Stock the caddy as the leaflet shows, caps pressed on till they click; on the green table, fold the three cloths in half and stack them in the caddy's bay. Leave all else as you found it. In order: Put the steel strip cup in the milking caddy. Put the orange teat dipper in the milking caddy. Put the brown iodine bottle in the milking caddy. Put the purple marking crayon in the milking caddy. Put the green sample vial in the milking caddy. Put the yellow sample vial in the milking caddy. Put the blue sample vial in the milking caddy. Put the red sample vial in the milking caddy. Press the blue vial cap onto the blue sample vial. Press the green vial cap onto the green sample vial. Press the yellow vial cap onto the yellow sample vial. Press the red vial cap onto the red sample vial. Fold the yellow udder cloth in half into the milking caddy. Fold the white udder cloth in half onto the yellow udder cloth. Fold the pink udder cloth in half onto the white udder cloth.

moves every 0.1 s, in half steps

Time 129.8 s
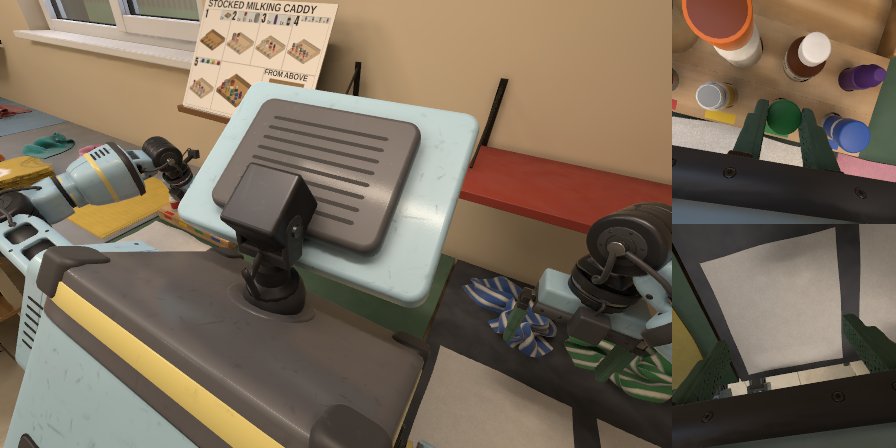C535 R584607316499600500587500450110e612580251 L407633447516593534590500456031e351594369

hold
hold
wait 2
L500500500500500500515
hold
hold
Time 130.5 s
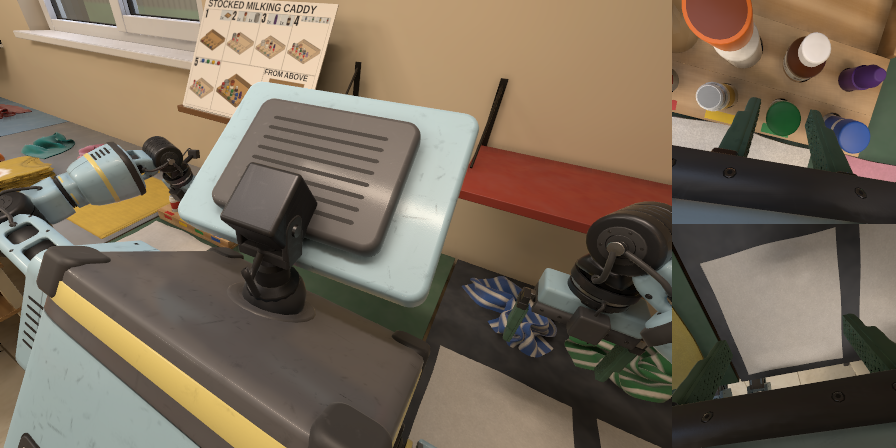C535 R584607316499600500587500450110e612580251 L407633447516593534590500456046e351594369

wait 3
L498490495
L496478489
L493464486
L500456482
L524466478500502500500
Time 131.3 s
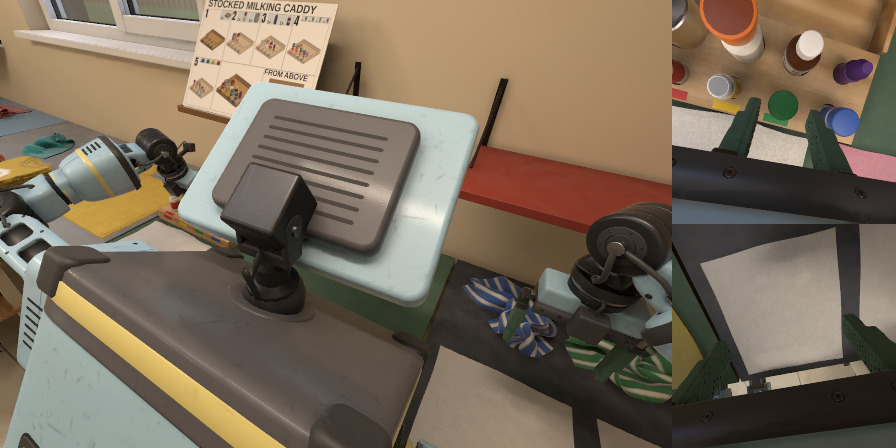C535 R584607316499600500587500450110e612580251 L406626444516593534590500456046e350593367

L550480475503504499500
L573492472503504499500
L586496468503504499500
L592500468504506497500
L594502469504506497500
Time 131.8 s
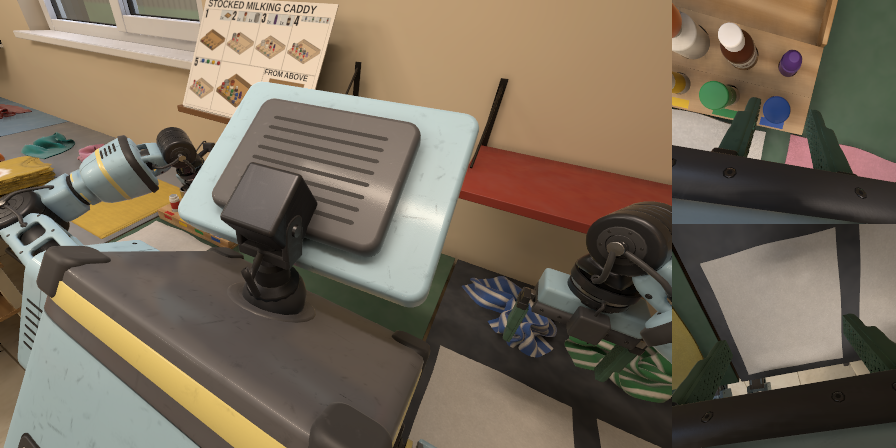C535 R584607316499600500587500450110e612580251 L423624437518592535589500453046e355597375

L593502471503506499500
L593504477503506499500
L595510492501506498500e561530562
L594516507501506498500
L595516514501508498500
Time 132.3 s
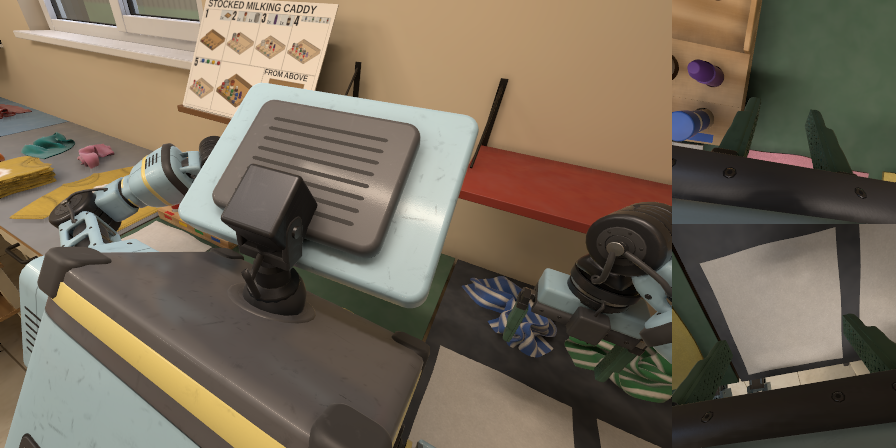C535 R584607316499600500587500450110e612580251 L448625432522591536586500449046e371606392

L594518516501508498503
L594518516503506499500
L595518514503506499500
L595518514501508498500
L594518516502508496500
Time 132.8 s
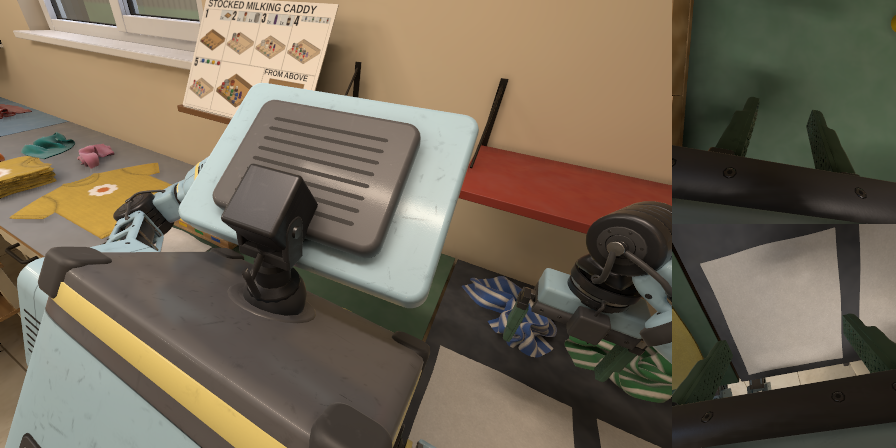C535 R585607316499600500587500450110e612580251 L476631437525590536582500442049e394612404

L594518516504508497500
L595518514503506499500
L595518514503506499500
L594518516503508499500
L594518516503508499500
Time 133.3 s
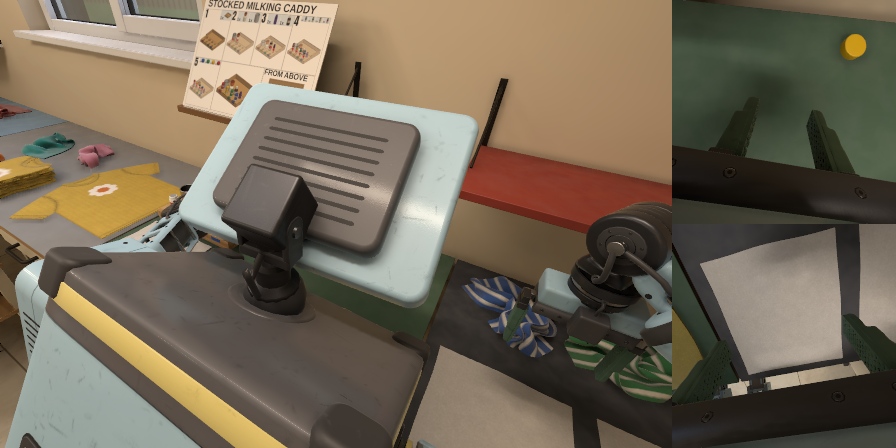C535 R585607316499600500587500450110e612580251 L502636441528589535578500437049e417615408

L592518515501506498500
L589518513502506496500
L580520513504506497500
L566522511
L550522511
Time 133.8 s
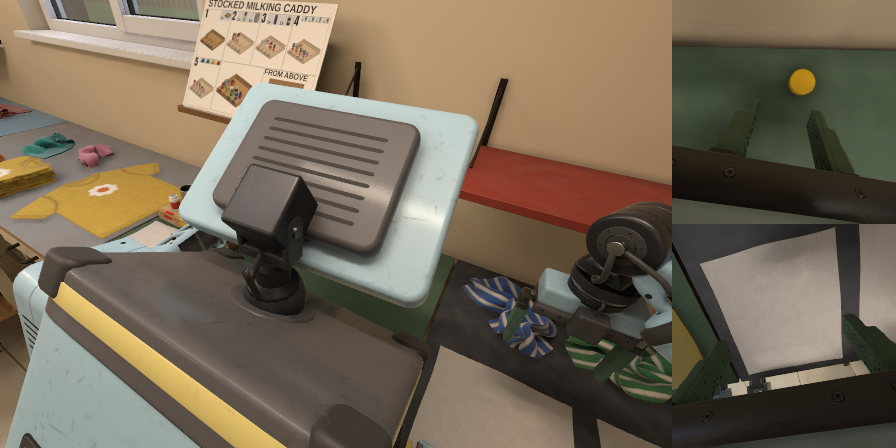C535 R585607316499600500587500450110e612580251 L523641444531588535574500433049e437615407

L538520509
L526514506
L514506502
hold
L500500500
hold
